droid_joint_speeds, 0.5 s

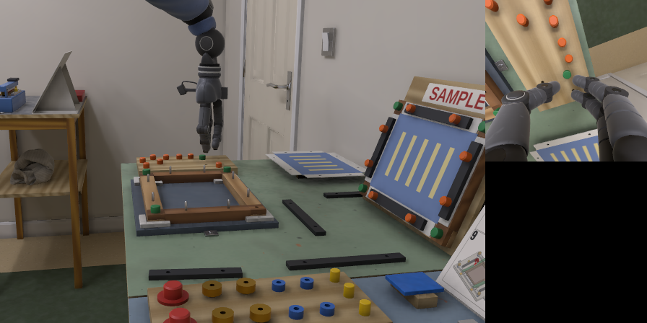R joints 106 -12 -113 65 -73 25 89, 810 284 67, 0 0 -100, 19 98 0, 20, tips 0 -22 177, 15 21 178, -15 21 178. Torso joints 625. Base. Camera 868 -1082 339, 3 97 -23, 100 -2 3

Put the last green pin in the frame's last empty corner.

[0.00, 0.01, 0.00, 0.01, 0.00, 0.00, 0.00, 0.86, 0.000, 0.000, 0.000, 0.000, 0.000, 0.000, 0.000, 0.000, 0.000, 0.000, 0.000, 0.000, 0.000]
